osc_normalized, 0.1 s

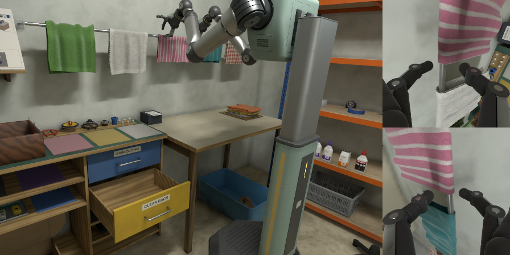R 798 -134 1388, 83 0 -56, 56 -1 83, 39, tips 0 -29 145, 23 102 129, 0 28 147, -23 103 129. L 798 103 1387, 82 0 -57, -57 0 -82, 40, tips 0 29 145, 23 -103 129, 0 -28 146, -23 -102 129. Base. Camera -597 1118 1286, 70 -65 -29, -67 -74 6

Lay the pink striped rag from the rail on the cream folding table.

[0.028, -0.007, -0.007, -0.004, 0.003, -0.001, 0.34, 0.000, -0.008, 0.000, 0.000, 0.000, 0.000, 0.000, 0.000, 0.000, 0.000, 0.000, 0.000, 0.023, -0.007, -0.006, 0.000, 0.016, -0.002, 0.34, 0.000, 0.000, 0.000, 0.000, 0.000, 0.000, 0.000, 0.000, 0.000, 0.000, 0.000, 0.000, 0.000, 0.000, 0.000]
